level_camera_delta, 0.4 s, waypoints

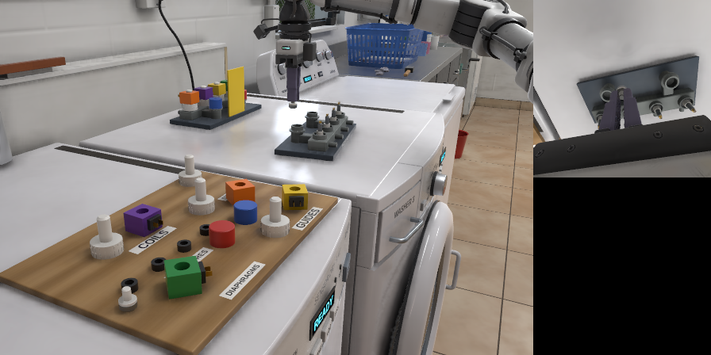R 59 209 1040, 1 100 0, 34 0 94, 7. Base. Camera 317, 0 36 93, 100 0 0

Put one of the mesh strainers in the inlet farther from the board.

R548508573500500500493 B500500500
